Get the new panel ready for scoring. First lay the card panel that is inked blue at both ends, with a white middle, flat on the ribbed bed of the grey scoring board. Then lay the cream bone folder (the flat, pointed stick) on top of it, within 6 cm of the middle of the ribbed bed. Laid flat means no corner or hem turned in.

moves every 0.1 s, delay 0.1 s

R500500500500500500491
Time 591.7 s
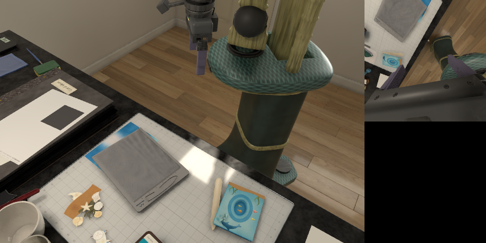C545 R513602411500600500487500599110e554512468

R494506501500498500500
R484516502500495500482
R474527502499491500500
R466534502499489500484
R462538504499488500500
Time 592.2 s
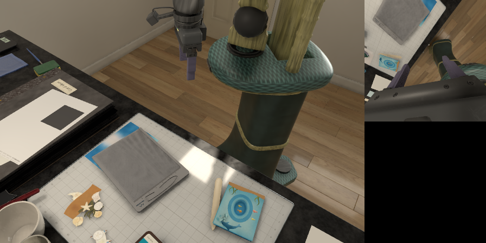C545 R505611411501600499477501597075e551513463

R462539504499487499485
R462539504499487500500
R462539503498487500484
R462539503498487500500
R462539504499487500484
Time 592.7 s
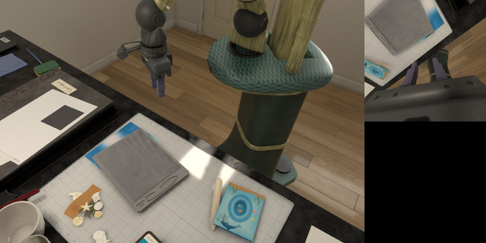C545 R481635412503600497452504588038e527524446

R463539504499487500500
R463539503498487500487
R467541504498489500500
R473545506499492500492
R481543506499495500500
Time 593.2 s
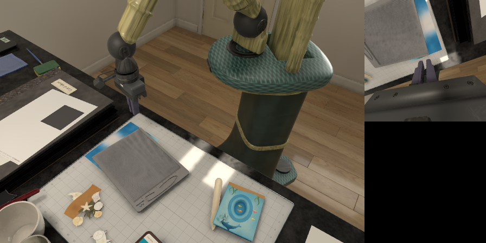C545 R464656414504600496435506576000e508537442

R490537505
R496524504499500500500
R499511502
R500503501
hold
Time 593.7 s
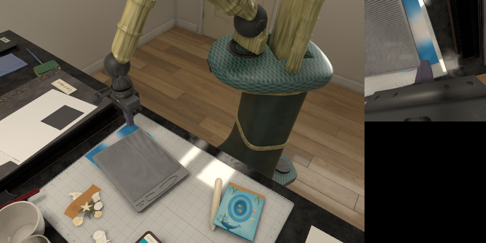C545 R459670416505600495433507574000e496548441

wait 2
R501501500
R500506499
R500511498
R501512498
R502509498
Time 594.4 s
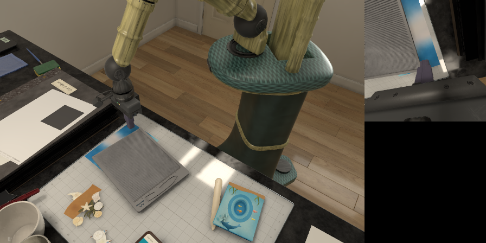C545 R459674415505600495433507574000e495550440

R502506498
R502505498e501503494
R501505498
R501506498
R502508498
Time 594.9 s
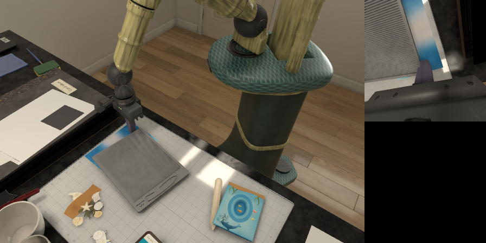C545 R460677414505600495433507574000e494553438

R502512498499500499500
R503512498
hold
hold
R503515498
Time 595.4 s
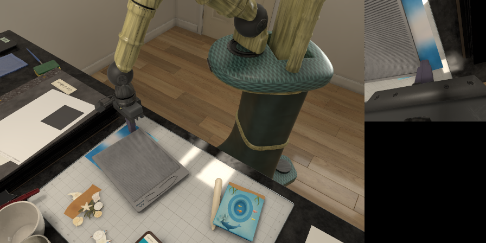C545 R460677414504600494433507574000e494553438

R503517498500499499513
R504517496
R505517495500500499520
R503518496
R504517496
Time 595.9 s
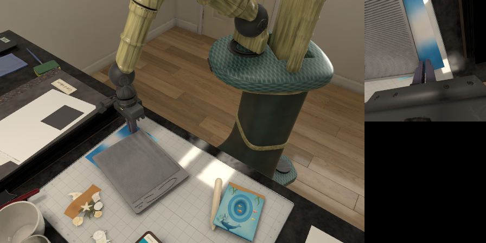C545 R461677414503600495432505573005e495553436

hold
hold
hold
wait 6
R503517497496500495510
R503517497493500492500
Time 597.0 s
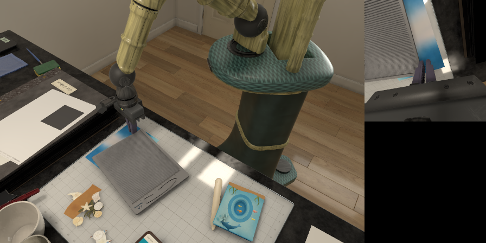C545 R461677414502600495433505574006e496553436

R503517497491500491500
R503517498491500491500
hold
R503518497498500497512
R504519496503500501500
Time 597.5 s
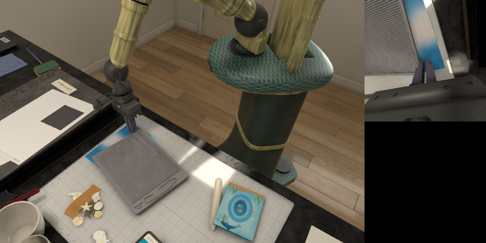C545 R461676413513598485434520572006e489554446

R505520496506500504500
R505520495507500505500
R505519495506500504500
hold
hold
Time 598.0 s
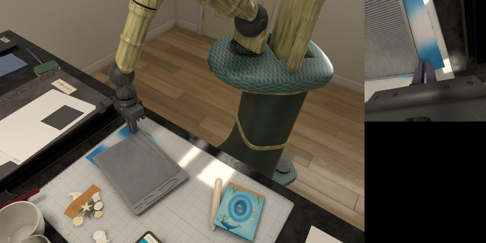C545 R461677413503600495433506574006e496553436

hold
hold
R505518496500499498500
hold
hold
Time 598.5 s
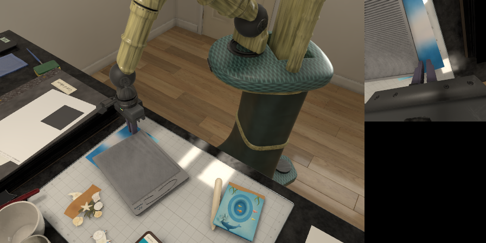C545 R461677413502600496433505574008e496553435

hold
R504518497496500495500
R504518498493500492500
R503518499492500492500
R503517498493499492500
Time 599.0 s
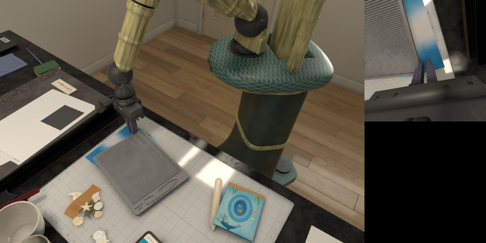C545 R461677413508599489433514573008e491554442

R503518498495499494500
R504518498498500497512
R504519497502500500500
R505520496506500503500
R506520496507500504500
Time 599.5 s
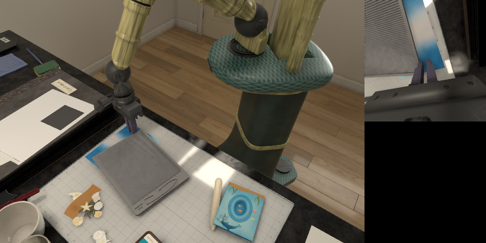C545 R461677413508599488433514573009e490554443

R506520496506499503500
hold
R505519497500500498500
hold
hold
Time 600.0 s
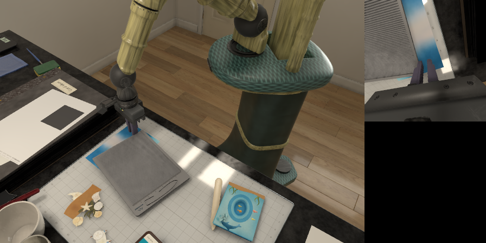C545 R461677413502600496433504574011e496553435

hold
hold
hold
hold
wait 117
R506518496497499495500
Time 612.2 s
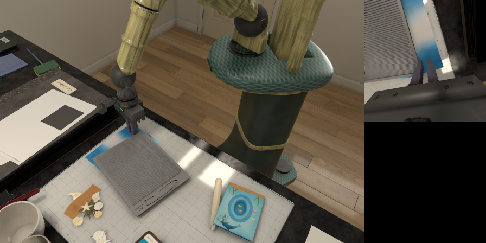C545 R461677413502600496433504574011e496553435

R506518496494499493500
R506517497492499492500
R505517497492499491500
hold
R505518497497500496500
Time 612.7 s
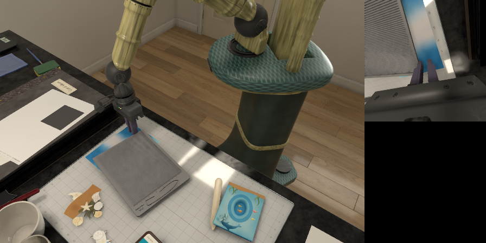C545 R461676412510599487433516573012e490554443

hold
hold
hold
hold
hold
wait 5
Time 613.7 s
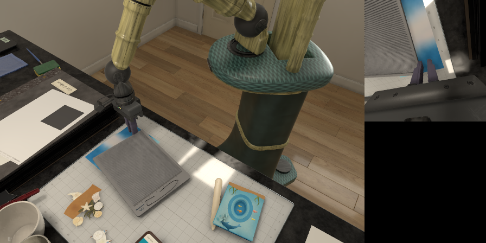C545 R461676412510599487434517573012e490554443

hold
hold
R502513500505500503500
R500506500510500507500
R500499500507500505500
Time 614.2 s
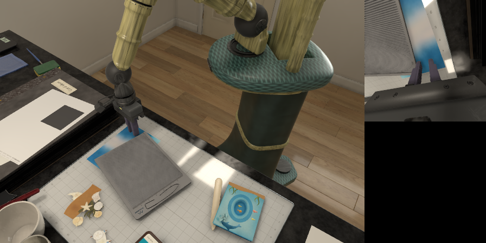C545 R462676412508599490433513573019e493553440

R497492499
R484489490499501500500
R471492476499502500490
R464497468500503499500
R461499467499503499489
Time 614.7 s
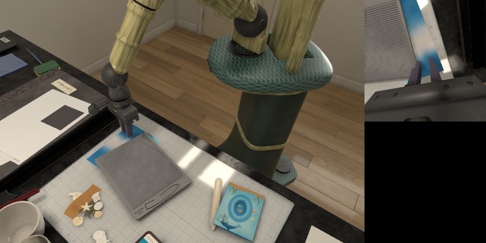C545 R453673404504600496434506575011e495557432

R460499468499503500500
R463500470499503500500
R478503480
R493505493
R501506499
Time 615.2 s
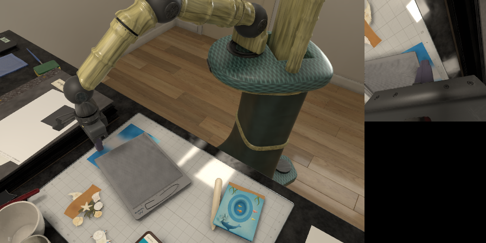C545 R437673390505600495438507578000e489572427

R502507498
R503506496
R504504495
R503505497
R502509499
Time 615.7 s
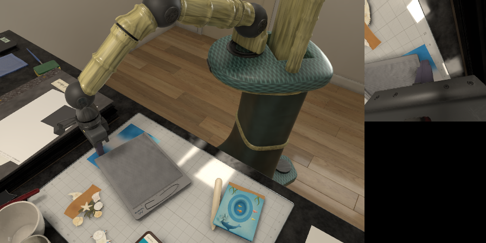C545 R438676389504600494437507578000e490573426

R501510498499500499500
R502513498
R502514498
hold
hold
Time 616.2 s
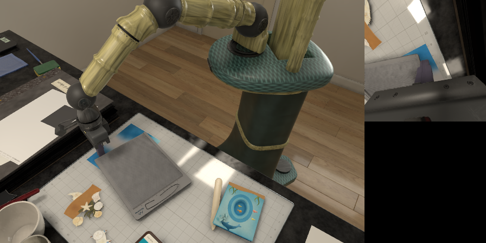C545 R438677388504600494438507578000e489574426

R502517498
R502520498500500499513
R503521496
R504521496500500499520
R504521495
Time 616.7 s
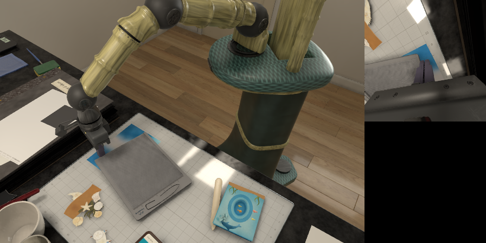C545 R438677388503600494438506578001e490575425

R505521495
hold
hold
hold
hold
hold
hold
hold
hold
hold
R505521494
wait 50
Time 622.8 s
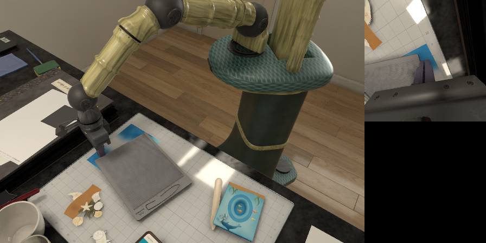C545 R438677388503600495438506578002e490574425

hold
hold
hold
hold
hold
hold
hold
hold
hold
hold
hold
hold
hold
hold
hold
hold
hold
hold
R505521495
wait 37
R504521496498500496500
R504521497496500495500
R503521498496499495500
R504521497496499496500
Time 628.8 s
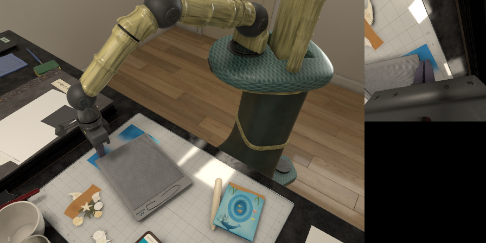C545 R439677387505600492438510578003e489574426

hold
R503522498498500496500
R504522498496500495500
R504521498494500494500
R504521498494500493500
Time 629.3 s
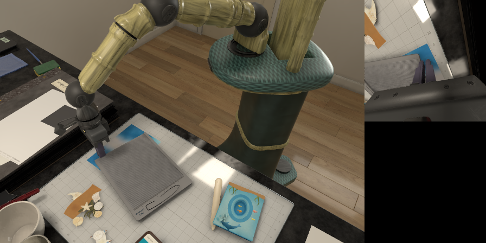C545 R439676387509599486438516577005e487575429

R504521498494500493500
hold
hold
hold
hold
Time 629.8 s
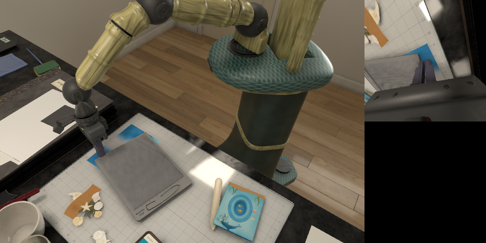C545 R439676387514597481439524575005e484576433

hold
hold
hold
hold
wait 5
R500514501503500500500
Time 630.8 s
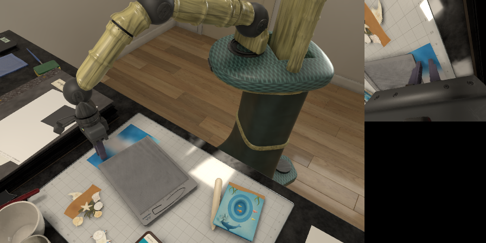C545 R440676386514597480439524575017e484575433

R500506501507500503500
R500499501507500504500
R501493502505501504488
R507492507504507503500
R516497512503514502500
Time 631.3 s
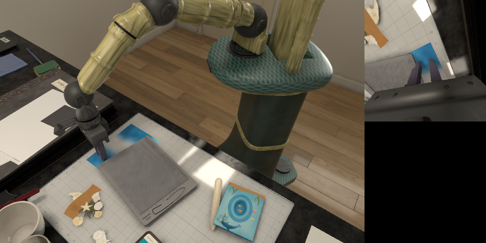C545 R440675386508599489438514578020e488572428

R519500515503517501500e516479494
R519499516502517501500e517480494
R519499516502516502500e516481496
R518501514503515501500
R512504507502510500500
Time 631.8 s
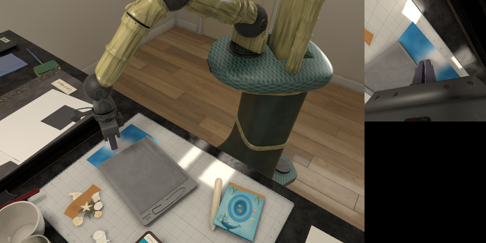C545 R450674395502600493466507594005e498560425

R504507500
R500509498
R500509499500499500512
R500505504499500500500
R499504510499500500529
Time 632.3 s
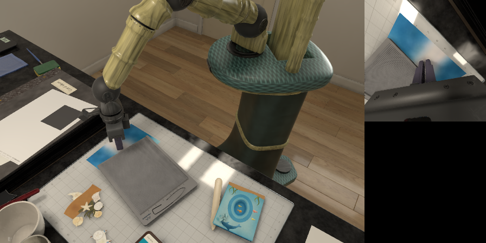C545 R452677396502600494472506596006e498561424

R497504512
R497505511501500500518
R497505511502500500500
R498505511502500499519
R497505512
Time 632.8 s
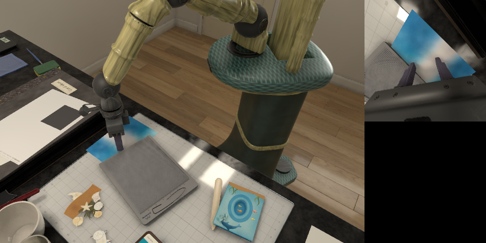C545 R451677401501600495472505596051e497560426

R497505510500500500500
R499505507
hold
hold
hold
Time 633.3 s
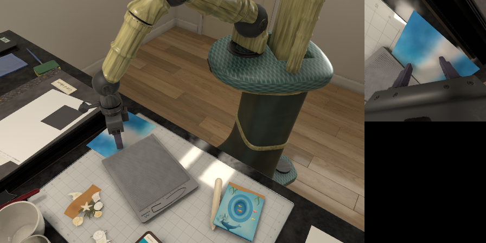C545 R450677404500600497472503596069e497560427

R503504505
R507504509
R510504513
R512504514
R508504510
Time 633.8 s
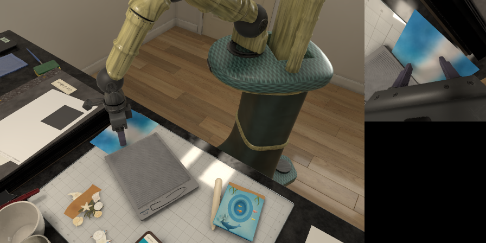C545 R453677409500600497472503596069e497557430

hold
hold
hold
R501500500
R501497499500501499500
R497496496500507500500
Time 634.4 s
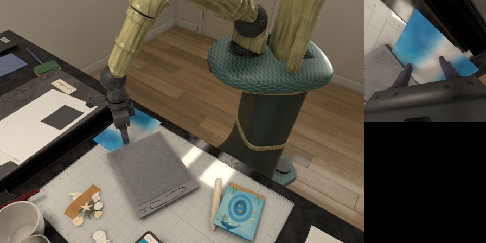C545 R454677410501600497472503596070e497556430

R494497493500514500500
R492500493500518500500
R492503493499517500500
R496505495499510500500
R499506498498503500509
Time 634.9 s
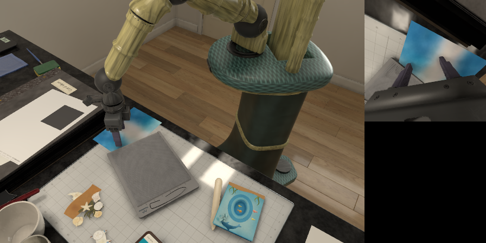C545 R450676407500600496498504600070e498559427

R500506499
R500506499499500500511
R501506500
R501507502
hold
hold
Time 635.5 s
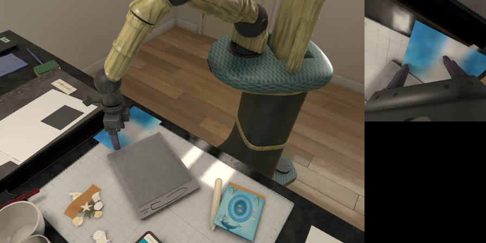C545 R450677406500600496500504600087e498559426

R501506502499500500507
R502506504
R505505507
R510504511
R515504517
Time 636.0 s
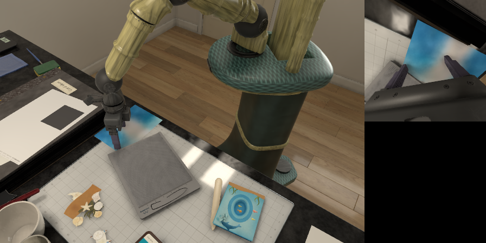C545 R451677408499600497500503600094e499558427

R520504521
R520504519
R516504515499499499500
R509504509
hold
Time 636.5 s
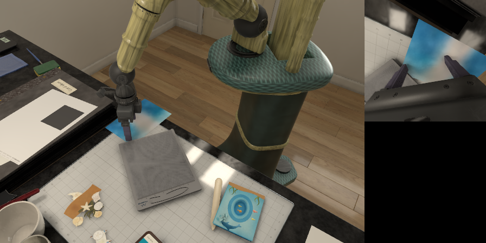C545 R459677417499600497499503600094e499553431

hold
hold
R501505498498500500508
R501506495498500500516
R502506494
R502506494
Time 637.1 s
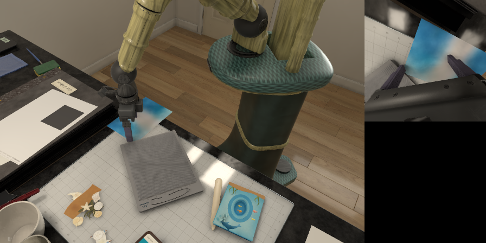C545 R460677417499600497500503600110e500552431

hold
hold
hold
R501504497
R501501497e494497505
R501494498e494491505
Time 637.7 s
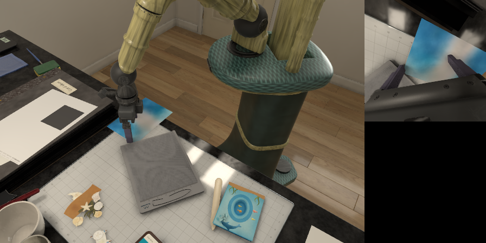C545 R460677416499600498500502600110e500553430

R500486499e495484505
R501479500e498479504
R501475500e501476503
R500475500e502477502
R500478500e501479501
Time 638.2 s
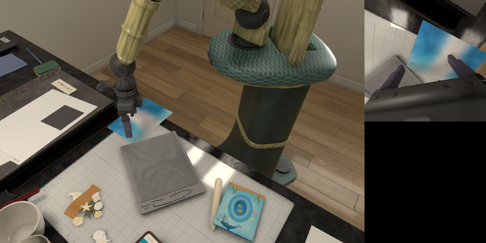C545 R460667416500600495499505600110e500541432

R500482500e499482500
R500482500e499482500
R500482500e499482500
R500480501e500481500
R500481501e500481499
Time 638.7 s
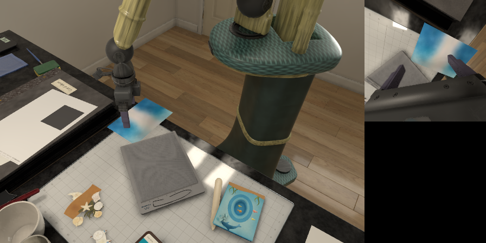C545 R460657415500600495499505600110e499533432

R501480500e500480499
R501480500e500480500
R500481500e499481500
R500480500e500480500
R500479500e500480500
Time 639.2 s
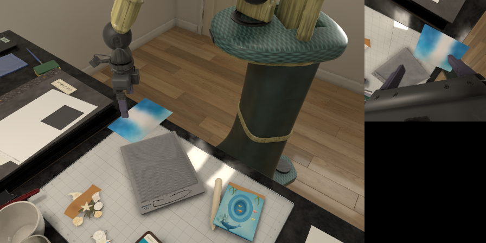C545 R460646416500600495499505600110e500521432

R500479500e500480500
R500480500e500480500
R500481500e500481500
R500482500e499482500
R501483500e499482500
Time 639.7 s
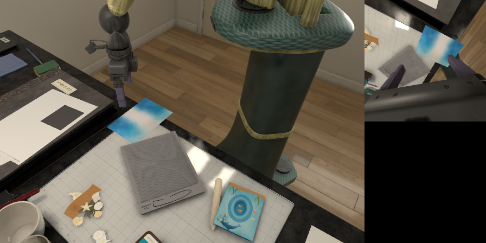C545 R460634416500600495499505600110e500508432

R500485500e498484499
R500490500e497489499
Re498495500
R500499500
hold
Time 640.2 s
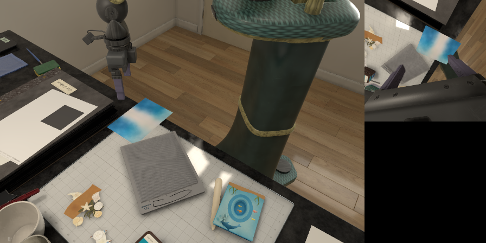C545 R460628415500600495499505600110e498503431

hold
hold
R505507507495504502493
R510514513490508505482
R511515517489509506500
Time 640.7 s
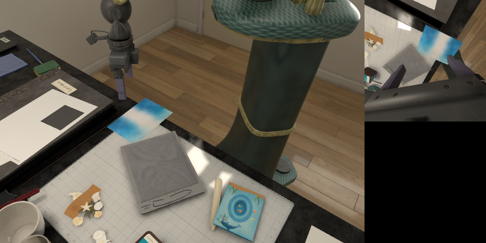C545 R462632418496599488505512599092e494503439

R511514517490509505500
R511514514491509505500
R511515514490509505488
R512517517488510506500e468534572
R512518519486511507489e473543569
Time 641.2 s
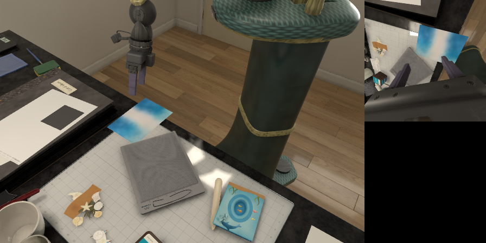C545 R468641427482594472520532593080e476513473

R515520521484512508500
R517523523483514510488
R517524526482516510500
R518525528482516510489
R518525529482516511500
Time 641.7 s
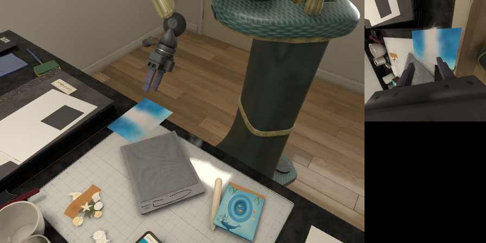C545 R475652439460579453533560573048e469544507

R519524528482516510500
R515517520486512507500e532557539
R507507508494505504500e504517501
Re485493479
Re480486472
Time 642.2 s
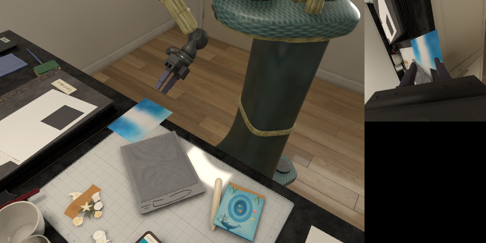C545 R482661450441561447537579549046e481578532

Re481487470
Re483488470
Re485490469
R501506503497502502492e493506480
R505520510490509505500e512542507
